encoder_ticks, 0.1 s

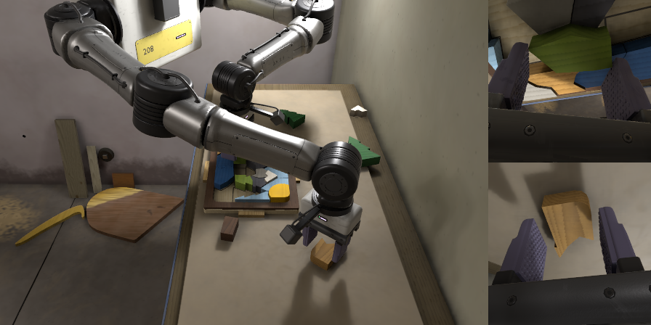R joints 87 17 -102 36 -82 80 -70, 722 -247 58, 0 0 -100, -100 4 0, 51. L joints 87 2 -98 99 85 -83 108, 404 -102 67, 1 2 -100, 19 -98 -1, 70. Torso joints 411. Base. Camera 915 -758 653, -47 64 -61, 80 60 0
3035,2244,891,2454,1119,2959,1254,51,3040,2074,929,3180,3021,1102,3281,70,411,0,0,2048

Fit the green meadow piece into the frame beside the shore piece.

3029,2248,892,2447,1118,2954,1243,51,3033,2074,923,3177,3012,1108,3280,63,411,0,0,2048
